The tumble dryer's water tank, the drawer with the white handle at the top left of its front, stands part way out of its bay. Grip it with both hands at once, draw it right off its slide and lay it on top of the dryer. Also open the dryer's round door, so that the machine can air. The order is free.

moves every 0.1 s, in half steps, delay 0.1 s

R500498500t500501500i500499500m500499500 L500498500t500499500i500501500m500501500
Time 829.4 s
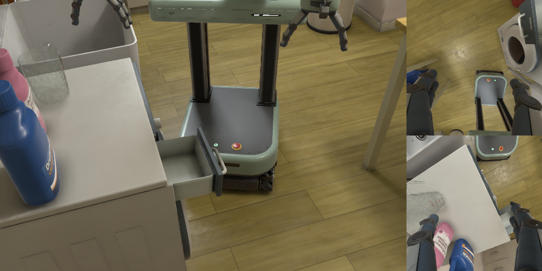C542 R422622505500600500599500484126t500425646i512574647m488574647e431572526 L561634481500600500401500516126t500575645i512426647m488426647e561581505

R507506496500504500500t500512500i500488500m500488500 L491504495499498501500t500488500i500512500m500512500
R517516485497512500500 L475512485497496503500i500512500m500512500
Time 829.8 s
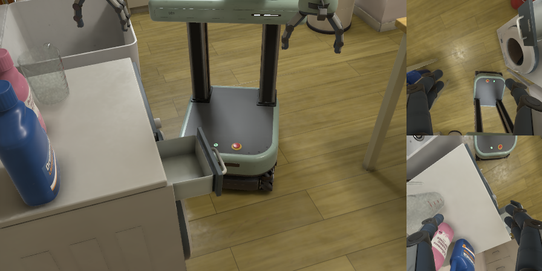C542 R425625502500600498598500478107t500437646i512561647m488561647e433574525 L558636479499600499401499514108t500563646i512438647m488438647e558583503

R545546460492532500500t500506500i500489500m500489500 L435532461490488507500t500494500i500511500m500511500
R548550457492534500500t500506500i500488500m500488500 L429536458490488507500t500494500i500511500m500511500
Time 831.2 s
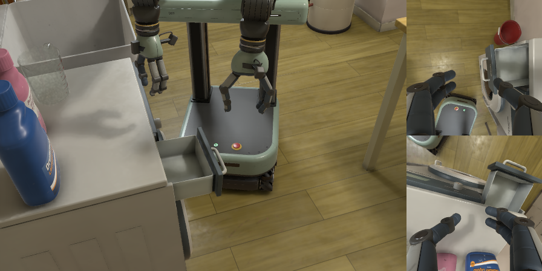C542 R456660474492598483555490417042t500469644i512528645m488528645e463604509 L512662451488596475402485487068t500543646i512458647m488458647e525607490

R545574458492534500500t500496501i500506501m500506501 L428562460490488507500
R541578459492532500500 L429566461490488507500
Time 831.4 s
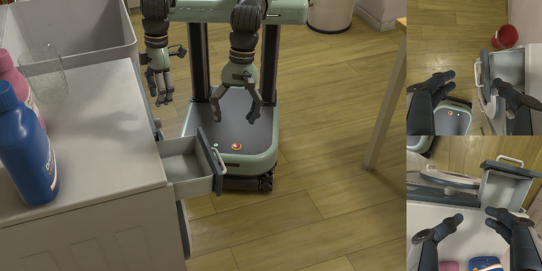C542 R460667470490598482545488412045t500468645i512531646m488531646e467610506 L505668447487595472403482484068t500543646i512458647m488458647e520612488

R533578465493526499500 L439568465492490506500
R526576472494522500500 L450568472493492504500
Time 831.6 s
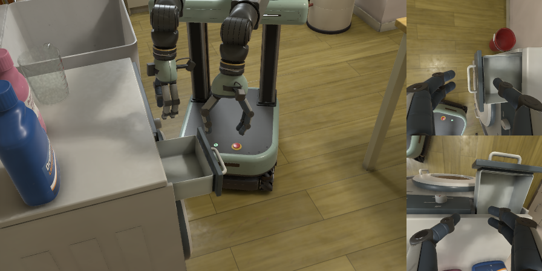C542 R463674466488597481537486408051t500465645i512533646m488533646e471616503 L499674443486594469404480481068t500543646i512458647m488458647e515618486

R518566478494516500500 L461560480493494504500
R512554484497512500500 L471550487494496503500
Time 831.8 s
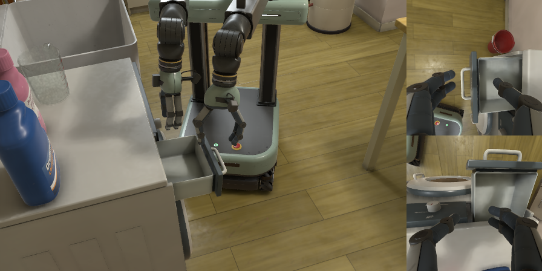C542 R465680464487597480532485406051t500465645i512534646m488534646e473622501 L495680441486593467405478479068t500543646i512458647m488458647e512624485

R505536491 L483532492
hold
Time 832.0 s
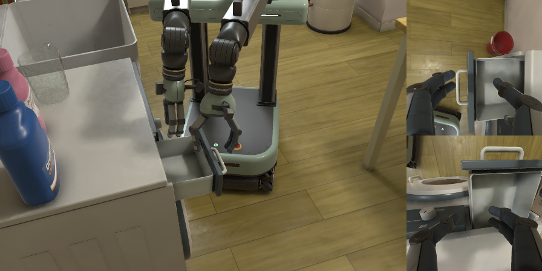C542 R466685463487597480529485406051t500465645i512534646m488534646e474626500 L493684440486593466405477479068t500543646i512458647m488458647e510627485

hold
hold
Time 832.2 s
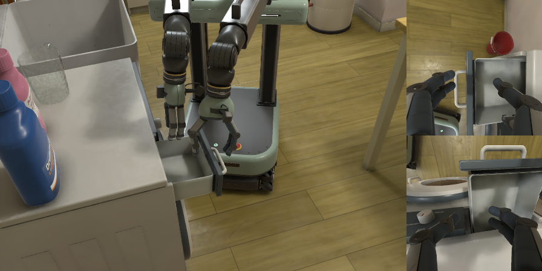C542 R466685463487597480529485406051t500465645i512534646m488534646e474626500 L493684440486593466405477479068t500543646i512458647m488458647e510628485

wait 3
R500496500
hold
hold
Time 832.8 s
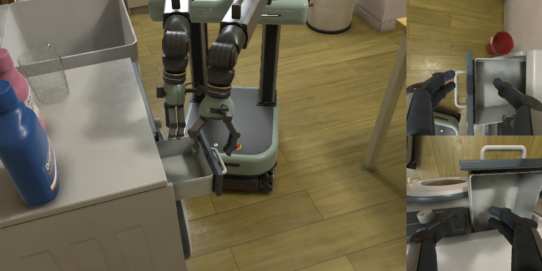C542 R466685463487597480529485406051t500465645i512534646m488534646e474626500 L493684440486593466405477479068t500543646i512458647m488458647e510628485

hold
R499514501t500505500i500495500m500495500 L497512503500498500500t500495500i500505500m500505500
R497530503 L494528503
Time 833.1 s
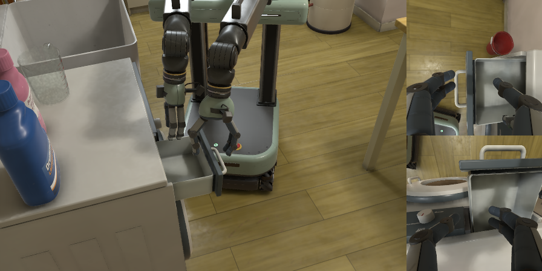C542 R466686463487597480529485406050t500466645i512533646m488533646e474626500 L493685440486593466405477478067t500542646i512459647m488459647e510628485

R496540502500498500500 L494540503500498500500t500495500i500505500m500505500
R496540502t500505500i500495500m500495500 L496540502500498500500t500495500i500505500m500505500
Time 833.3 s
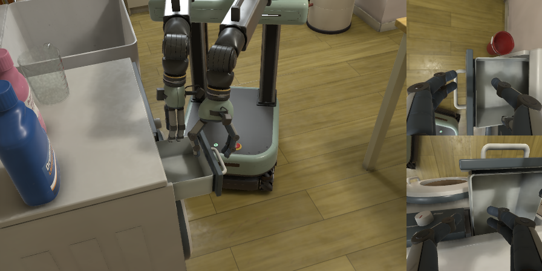C542 R465689463487597480530485406043t500469645i512529646m488529646e473630500 L493688440486593466405477478060t500539646i512462647m488462647e509631485

R497536500t500505500i500495500m500495500 L497536500t500495500i500505500m500505500
R497532500t500505500i500495500m500495500 L497532500t500495500i500505500m500505500
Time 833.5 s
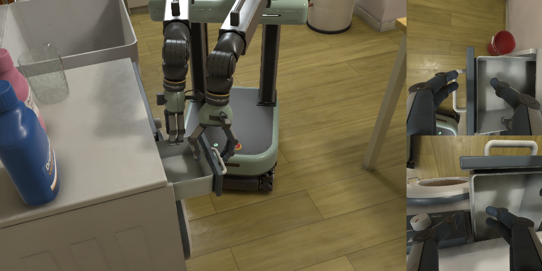C542 R465693463487597480530485406037t500472645i512527646m488527646e473633500 L492692440486593466405477477054t500536646i512465647m488465647e509634485

R497528500t500505500i500495500m500495500 L497528500t500495500i500505500m500505500
R497524500t500505500i500495500m500495500 L499522501t500495500i500505500m500505500
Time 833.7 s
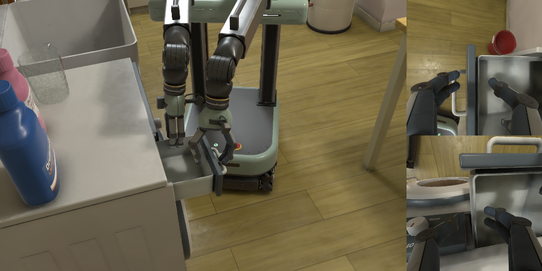C542 R465696463487597480530485406032t500475645i512524646m488524646e473635500 L492695440486593466405477477049t500533646i512467647m488467647e509636485

R500518500t500505500i500495500m500495500 L499518501t500494500i500505500m500505500
R500512500t500505500i500496500m500496500 L500514500t500494500i500505500m500505500
